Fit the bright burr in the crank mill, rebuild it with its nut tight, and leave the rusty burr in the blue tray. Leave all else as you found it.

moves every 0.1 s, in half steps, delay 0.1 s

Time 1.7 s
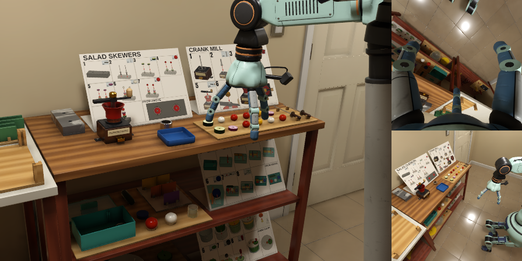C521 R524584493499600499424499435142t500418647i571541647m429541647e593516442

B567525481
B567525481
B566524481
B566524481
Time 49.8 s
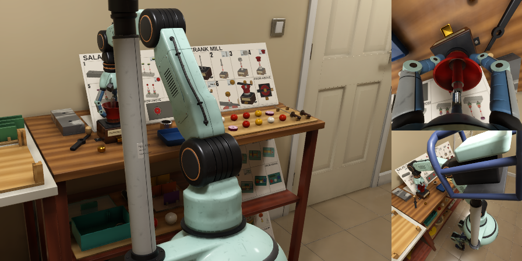C521 R431623611500600500410500543053t500467647i530517647m470518647e478539541

Rt500505499i494497498m507496498
Rt500509497i488493496m512493496
Rt500512496i485491494m516491494
hold
hold
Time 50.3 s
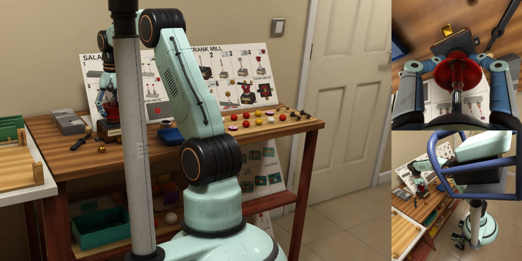C521 R431623611500600500410500543050t500469646i530517646m471517647e478539541

R500490500
R500476500
R500460500
R500444500
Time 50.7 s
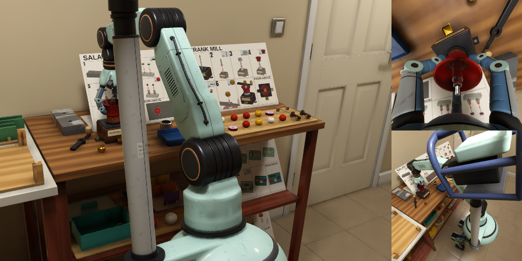C521 R431620611500600500410500543050t500469646i530517646m471517647e479538541

R500424500
R502408500
R520416488
R547438470500502498500
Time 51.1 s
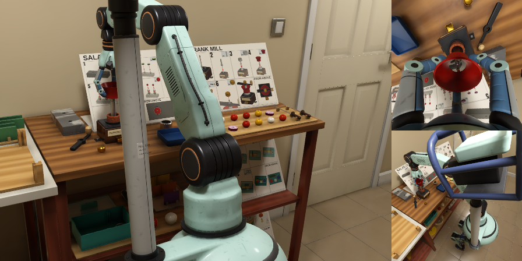C521 R433601610500600500410500543050t500469646i530517646m471517647e481535537

R571466455500504498500
R581492447500504500500
R581522447500504500500
R572546453498504500500i485493495
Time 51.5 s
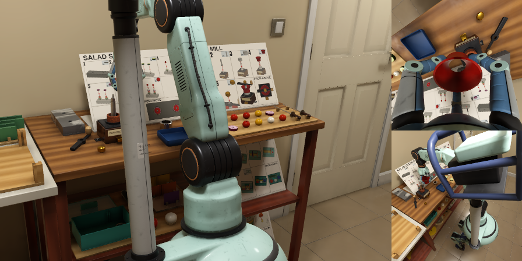C521 R447597601500600501411499545050t500469646i530517646m471517647e489527527

R554570465498504498500
R533588479500504498500
R515598491500504498500
R505600497500504500500
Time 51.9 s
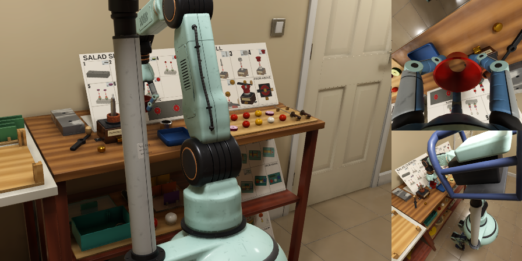C521 R458614594500600500412500548050t500469646i529517646m470517647e495523521

R500598500500504500500
R500592498
R500576498500502500500
R500552500
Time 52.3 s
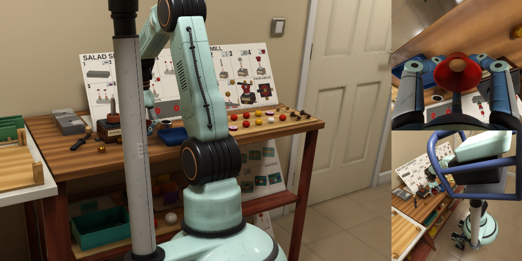C521 R458637594500600499414501550050t500469646i529517646m470517647e491527529

R500536500
R500528498t500509497i487493496m514493495
R500516500t500504499i494497499m506497499
Rt500499500i501500500m499500500
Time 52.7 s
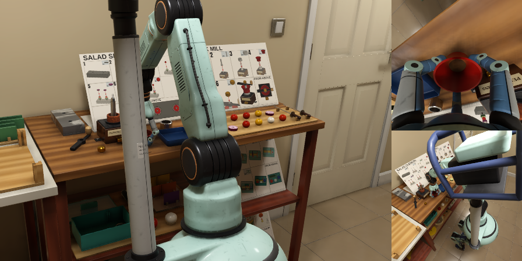C521 R458643594500600500414501551050t500469646i530517646m470517647e489529532

Rt500497500i502501500m498501500
Rt500496500i503502500m496502500
Rt500486500i511507500m489506500
Rt500479500i516510500m484509500
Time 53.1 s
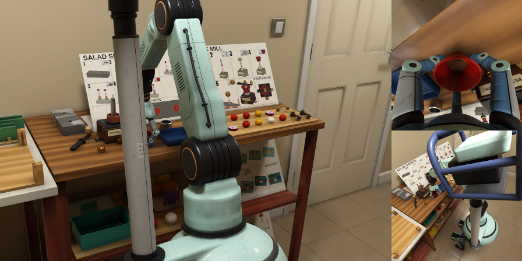C521 R458643594500600500414500551063t500462647i534520647m465520647e489529532

Rt500483500i513508500
hold
hold
hold
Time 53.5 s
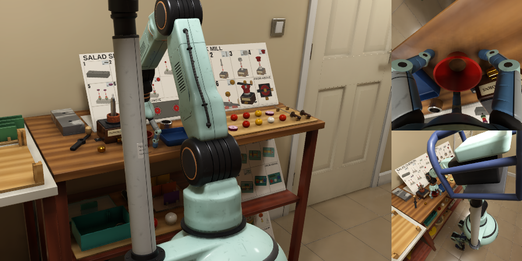C521 R458643594500600500414500551093t500445647i547527647m453527647e489529532

R500496500
R500476500
R500452500
R500426500
R500408500500498500500t500506500i495497500m505497500
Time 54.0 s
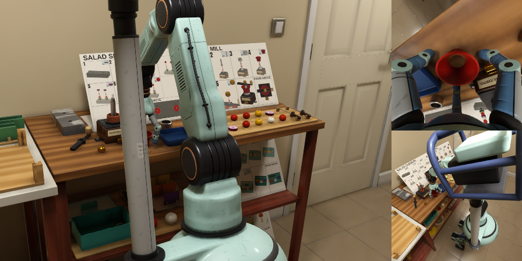C521 R458636594500600500414500551094t500445647i547528647m452528647e491526528

R500398500500494500500t500512500i490494500m510494500
R496396503500490500500t500512500i490494500
R485398509500486500500t500510500i491494500m510494500
R473408518498484498500t500503499i495497499m505497499
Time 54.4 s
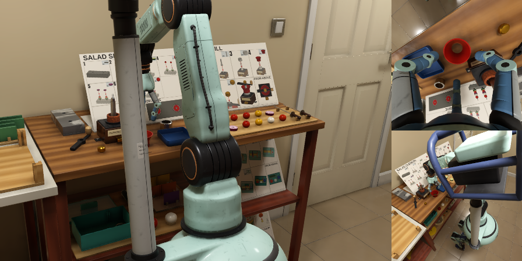C521 R458616594500600501412499547075t500455647i539523647m460523647e494523521

R451428532498482498500t500503500i497498500m504498500
R430452547500482500500t500504499i495497499m505497499
R415476556500484500500t500502500i499500500m501499500
R413502554500486500500
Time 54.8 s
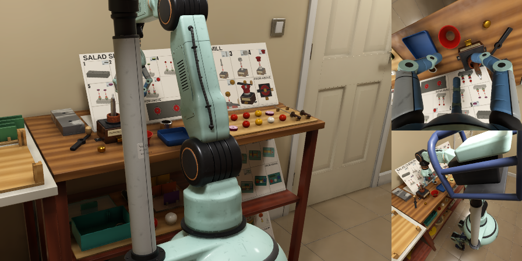C521 R446599602500600500406500534060t500462646i533519646m467519646e488528530

R428538547500490500500m499501500
R449570532500492500500i501500500
R473588516
R491592506
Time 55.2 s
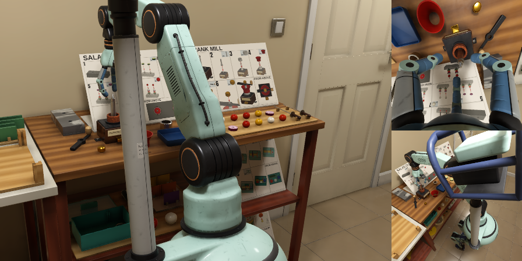C521 R432608610501600499404501527061t500461646i533519646m467519646e479538540

R500576500
R500556500t500504500i496498500m504498500
R500540500
R500530500t500504500i496498500m504498500
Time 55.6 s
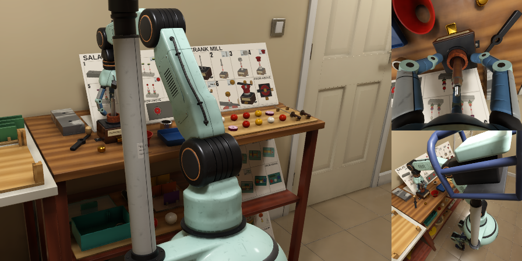C521 R431622611501600500404501527060t500462646i533519646m467519646e478539541

R500516500t500504500i496498500m504497500
Rt500504500i496498500m504497500
Rt500504500i496498500m504498500
Rt500504500i496498500m501500500
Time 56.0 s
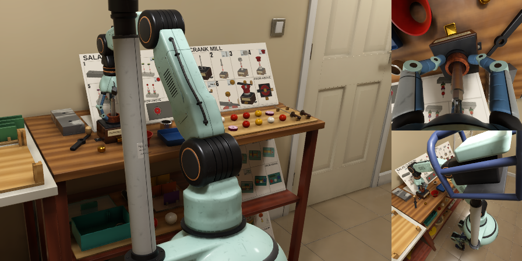C521 R431626611500600500404500527048t500468646i528516646m472516646e478540542

Rt500504500i501500500m499500500
Rt500501500i498499499m503498499
Rt500504498i492495497m509495497
Rt500508497i487492495m514492495
Rt500510497i485492495m515492495
Ri486493495
R500492500
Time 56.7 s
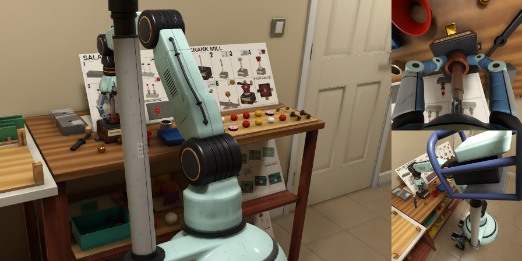C521 R431626611500600500404500527043t500471646i526514646m474515646e478540542

R500480500
R500462500
R500444500
R500422500
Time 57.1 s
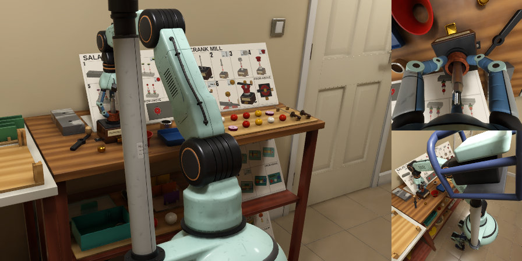C521 R431622611500600500404500527043t500471646i526515646m474515646e478539541

R500406500
R510400500
R526406499
R553430500500496500500
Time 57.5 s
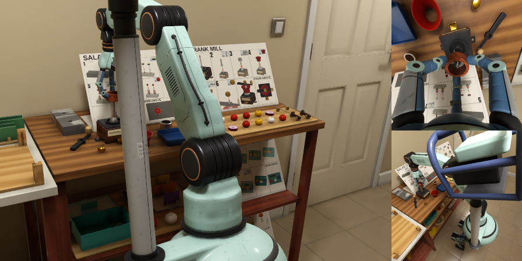C521 R433600611500600500404500526043t500471646i526515646m474515646e481535538

R583468498500494500500
R601494496500494500500
R607506497500494500500
R603518496500492498500
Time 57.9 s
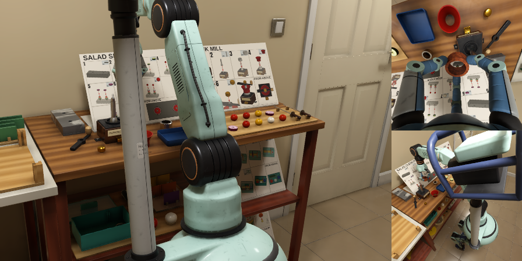C521 R452594610499600500403499522043t500471646i526515646m474515646e491528531

R599528497500492498500
R593540498500494498500
R589554497500494498500
R579566497500492498500
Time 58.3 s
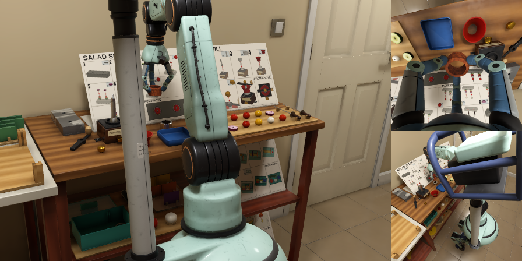C521 R473602610500600500402500517043t500471646i526515646m474515646e497525528

R567578497500492498500
R549586499500494498500
R531586500500494500500
R516574499500494500500
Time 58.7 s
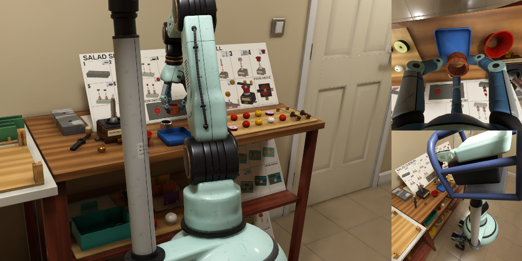C521 R485617610500600500401500512043t500471646i526515646m474515646e499526529

R506552499
R500528498
hold
hold
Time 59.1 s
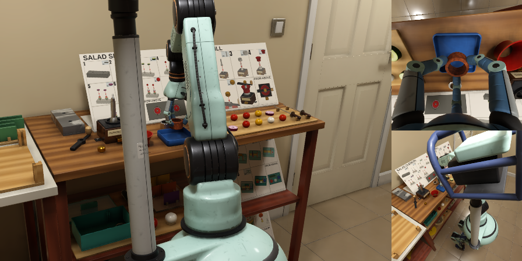C521 R487630610500600500400500510043t500471646i526515646m474515646e499528533

hold
R502516500
R504532499500498500500
R502536500
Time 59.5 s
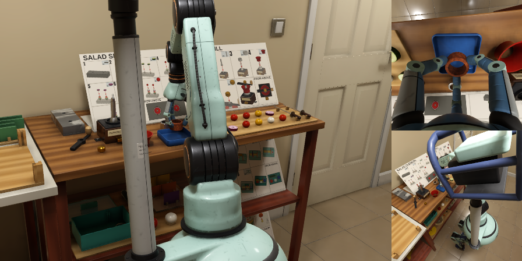C521 R488633610500600500400500510043t500471646i526515646m474515646e499529535

R502532500
R502526498
R500520500t500507497i489496496m511495496
R500512500t500503499i496498499m504498499
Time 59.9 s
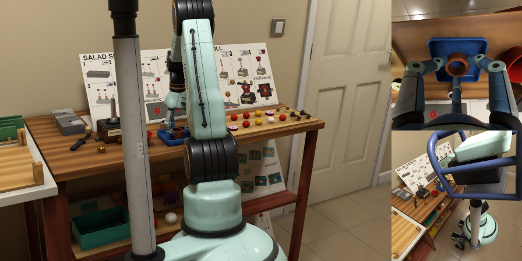C521 R488639609500600500400500509043t500471646i526515646m474515646e498530537

Rt500499500i501500500m499500500
Rt500497500i503501500m497502500
Rt500495500i504502500m496502500
Rt500492500i506504500m494504500
